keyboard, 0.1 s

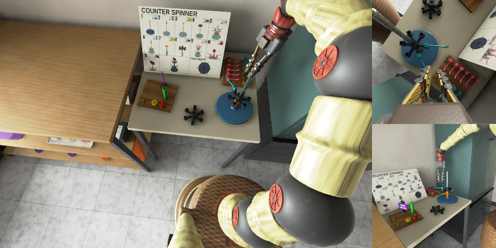R 290 578 532, -16 98 -8, -52 -2 85, 20. Base. Camera 734, 0 91 42, 100 0 0

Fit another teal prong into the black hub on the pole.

> d4 f5 w9 e4
